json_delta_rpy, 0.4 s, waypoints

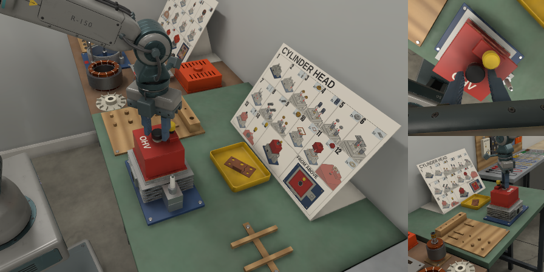R 440 -103 974, 1 0 -100, 54 -84 0, 36. Base. Camera 188 -606 1454, 46 59 -66, 81 -58 5

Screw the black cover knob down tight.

{"arm": {"position": {"x": -0.8, "y": 3.6, "z": 0.0}, "rotation": {"roll": 0.0, "pitch": 0.1, "yaw": -39.1}, "grip": 0.14}, "base": {"forward": -0.1, "left": 0.0, "turn_left": 0.0}}
